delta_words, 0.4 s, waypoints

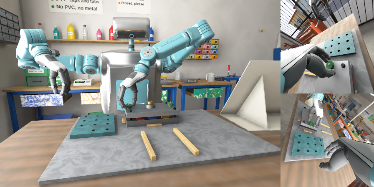R -303 101 559, 0 100 0, 87 0 -50, 34, tips 15 22 124, 23 71 125, 6 71 125. L -48 166 613, 0 100 0, 70 0 71, 37, tips 15 -21 125, 24 -73 126, 6 -72 125. Base. Camera 1136, 0 19 98, 100 0 0

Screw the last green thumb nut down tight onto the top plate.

R right 1 open 1t500500500i501501501m500500500 L left 1 near 1 ccw 44 open 1t500500500i500500500m500500500 B499500500
